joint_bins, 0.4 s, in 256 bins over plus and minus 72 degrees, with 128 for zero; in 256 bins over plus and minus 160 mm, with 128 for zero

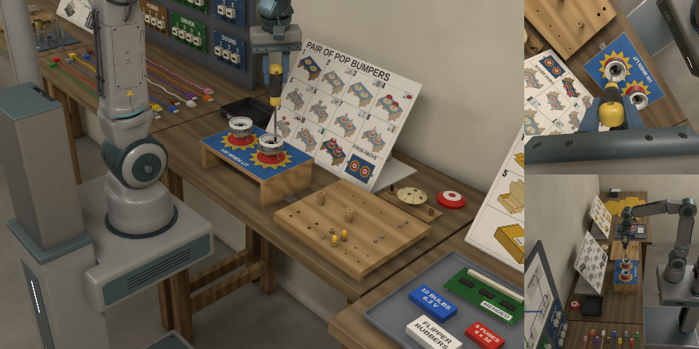R joints 6 -5 -3 111 2 71 114, 419 -49 269, 5 3 -100, -84 54 -3, 31. Torso joints 510. Base. Camera -474 -1009 821, 56 63 -53, 75 -66 1

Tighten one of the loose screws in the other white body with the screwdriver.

128 128 128 126 128 130 130 50 128 128 128 128
